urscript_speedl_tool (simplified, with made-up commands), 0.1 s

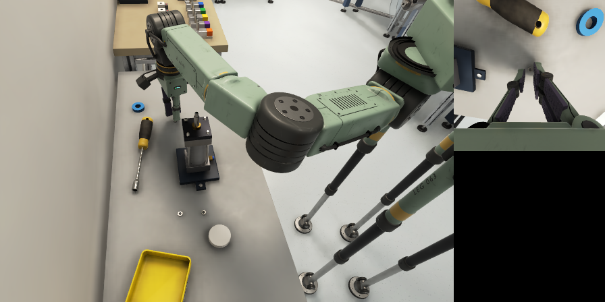R -105 546 569, 0 100 1, -47 0 88, 16. Base. Camera 584, 6 78 62, 100 -8 0

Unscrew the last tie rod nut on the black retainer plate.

speedl(in_tool([0.009, -0.018, -0.236, -0.02, 0.00, 0.25]), a=5)
rq_move(222)
set_base([0.000, 0.000, 0.00])
